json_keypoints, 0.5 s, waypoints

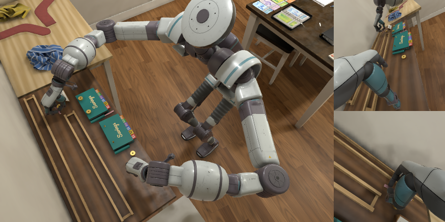R 866 -319 53, 1 1 -100, 100 4 1, 0, tips 24 46 133, 27 69 135, 9 55 81. L 717 246 88, 0 1 -100, -37 93 0, 83, tips 21 14 152, 21 -124 154, 9 -54 93. Camera 874 633 1218, -34 -43 -83, -80 60 1
{"right": {"points": [865.0, -319.9, 173.4, 855.8, -319.2, 53.3, 875.8, -318.4, 53.5], "thumb": [24.1, 45.8, 132.8], "index": [27.3, 68.7, 135.3], "middle": [8.9, 54.8, 80.8]}, "left": {"points": [716.9, 245.6, 207.9, 698.3, 294.0, 88.1, 736.5, 198.7, 87.6], "thumb": [21.2, 13.6, 151.9], "index": [21.5, -124.4, 154.3], "middle": [8.7, -54.5, 93.2]}}

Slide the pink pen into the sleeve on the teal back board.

{"right": {"points": [742.3, -171.5, 182.8, 734.6, -176.4, 62.7, 751.2, -165.2, 62.9], "thumb": [25.1, 48.1, 132.0], "index": [28.3, 66.2, 134.0], "middle": [8.9, 54.8, 80.7]}, "left": {"points": [716.7, 245.5, 207.9, 698.1, 293.9, 88.1, 736.3, 198.7, 87.7], "thumb": [21.3, 13.2, 152.0], "index": [21.4, -129.0, 152.6], "middle": [8.8, -54.5, 92.9]}}
